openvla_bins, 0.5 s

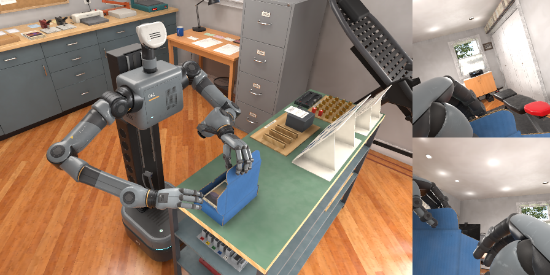R -35 213 1012, 84 25 48, 53 -23 -81, 29, tips 17 24 124, 26 69 125, 6 69 125, -15 69 121. L 100 114 1008, 2 100 -5, -62 6 78, 27, tips 17 -25 124, 25 -68 125, 6 -69 124, -15 -69 121. Base. Camera 1786, 1 -81 -59

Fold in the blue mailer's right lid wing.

128 128 128 128 128 128 76 128 128 128 128 128 128 128 128 128 128 128 128 129 126 126 164 109 158 18 128 123 128 127 134 128 128 135 128 129 135 128 128 128 128
